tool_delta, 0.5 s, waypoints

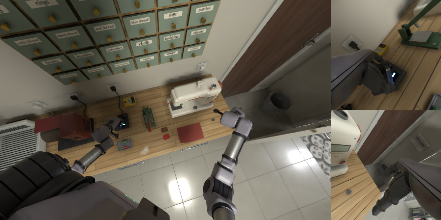R 417 744 243, 19 98 -2, 76 -13 64, 96, tips 15 -12 123, 26 105 124, 5 106 125, -16 106 122, -40 102 103. L -343 899 224, 0 100 1, -18 1 -98, 29, tips 15 -16 124, 23 -75 126, 5 -45 63, -12 -43 55, -28 -40 51. Base. Camera 988, 0 93 36, 100 0 0

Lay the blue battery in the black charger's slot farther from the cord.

R500500500 L489467499500501558485t501491499i499507498m500500501r500500500l500500500 B500500500
